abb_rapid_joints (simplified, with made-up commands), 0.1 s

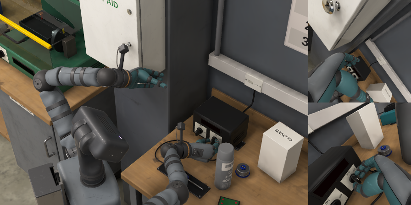R joints 79 -20 -104 55 -165 73 -8, 588 197 47, 68 57 -45, 64 -77 0, 18, tips 15 30 124, 24 63 126, 6 64 125, -10 40 66, -21 39 60. L joints 19 132 35 120 -75 74 -23, 386 227 414, 84 -41 -34, -27 -88 39, 96, tips 15 12 123, 21 -106 124, 4 -106 125, -13 -107 122, -28 -104 102. Torso joints 631. Camera -157 -1018 1549, 28 68 -67, 92 -39 -2
T_ROB_R: MoveAbsJ [78.9,-19.6,-103.8,55.2,-164.9,72.7,-8.1], v10, fine, tool0;
T_ROB_R: g_MoveTo 17.9;
T_ROB_R: Set_thumb [15.2,30.3,124.3];
T_ROB_R: Set_index [23.7,62.8,125.8];
T_ROB_R: Set_middle [6.1,63.6,125.3];
T_ROB_R: Set_ring [-10.1,40.0,66.2];
T_ROB_R: Set_little [-21.5,39.2,59.5];
T_ROB_L: MoveAbsJ [19.4,131.9,35.0,119.7,-74.7,74.2,-22.7], v10, fine, tool0;
T_ROB_L: g_MoveTo 96.0;
T_ROB_L: Set_thumb [15.0,12.0,123.1];
T_ROB_L: Set_index [21.1,-105.6,124.2];
T_ROB_L: Set_middle [3.9,-106.2,125.3];
T_ROB_L: Set_ring [-12.6,-106.9,121.5];
T_ROB_L: Set_little [-28.2,-104.4,102.2];
Set_torso [630.9];

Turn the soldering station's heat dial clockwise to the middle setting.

T_ROB_R: MoveAbsJ [78.4,-19.5,-102.7,54.9,-164.7,72.3,-6.3], v50, fine, tool0;
T_ROB_R: g_MoveTo 10.3;
T_ROB_R: Set_thumb [15.2,34.4,124.3];
T_ROB_R: Set_index [23.7,56.8,125.8];
T_ROB_R: Set_middle [6.1,58.6,125.3];
T_ROB_R: Set_ring [-10.2,40.1,66.6];
T_ROB_R: Set_little [-21.0,39.5,59.3];
